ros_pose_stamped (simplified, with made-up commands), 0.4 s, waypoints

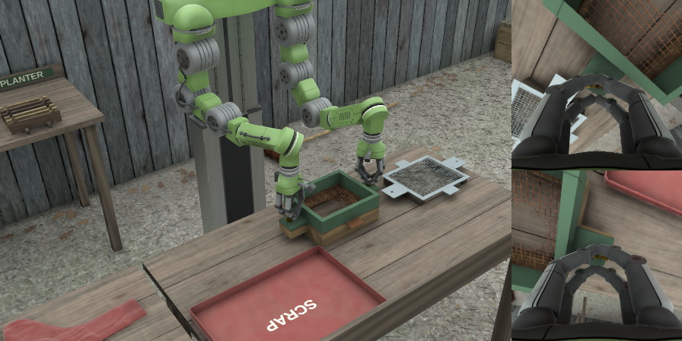R 499 -137 101, 0 0 -100, 34 -94 0, 0, tips 18 -4 146, 18 7 146, -18 3 146, -18 -8 146. L 498 198 100, 0 0 -100, -80 -60 0, 0, tips 18 5 146, 18 -8 146, -18 -9 146, -18 5 145. Base. Camera 1677 -982 1150, -73 45 -52, 55 83 -5
right_pose: {position: {x: 0.4990, y: -0.1373, z: 0.1012}, orientation: {x: 0.985, y: 0.170, z: 0.000, w: 0.002}}
right_gripper: {position: 0.0000}
right_thumb: {thumb_x: 0.0183, thumb_y: -0.0042, thumb_z: 0.1460}
right_index: {index_x: 0.0184, index_y: 0.0070, index_z: 0.1463}
right_middle: {middle_x: -0.0184, middle_y: 0.0034, middle_z: 0.1460}
right_ring: {ring_x: -0.0184, ring_y: -0.0078, ring_z: 0.1465}
left_pose: {position: {x: 0.4982, y: 0.1983, z: 0.0999}, orientation: {x: 0.893, y: -0.449, z: 0.000, w: 0.002}}
left_gripper: {position: 0.0000}
left_thumb: {thumb_x: 0.0184, thumb_y: 0.0053, thumb_z: 0.1461}
left_index: {index_x: 0.0184, index_y: -0.0080, index_z: 0.1458}
left_middle: {middle_x: -0.0184, middle_y: -0.0086, middle_z: 0.1455}
left_ring: {ring_x: -0.0184, ring_y: 0.0046, ring_z: 0.1453}
base: {forward: 0.0000, left: 0.0000, turn_left: 0.000}

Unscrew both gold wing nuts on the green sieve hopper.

right_pose: {position: {x: 0.4987, y: -0.1374, z: 0.1074}, orientation: {x: 0.952, y: -0.307, z: -0.001, w: 0.001}}
right_thumb: {thumb_x: 0.0183, thumb_y: 0.0098, thumb_z: 0.1382}
right_index: {index_x: 0.0184, index_y: -0.0154, index_z: 0.1344}
right_middle: {middle_x: -0.0184, middle_y: -0.0178, middle_z: 0.1341}
right_ring: {ring_x: -0.0184, ring_y: 0.0145, ring_z: 0.1345}
left_pose: {position: {x: 0.4978, y: 0.1986, z: 0.1073}, orientation: {x: 0.586, y: -0.810, z: -0.001, w: 0.001}}
left_thumb: {thumb_x: 0.0184, thumb_y: 0.0025, thumb_z: 0.1450}
left_index: {index_x: 0.0184, index_y: -0.0049, index_z: 0.1449}
left_middle: {middle_x: -0.0184, middle_y: -0.0047, middle_z: 0.1445}
left_ring: {ring_x: -0.0184, ring_y: 0.0020, ring_z: 0.1440}
base: {forward: 0.0001, left: -0.0002, turn_left: 0.000}
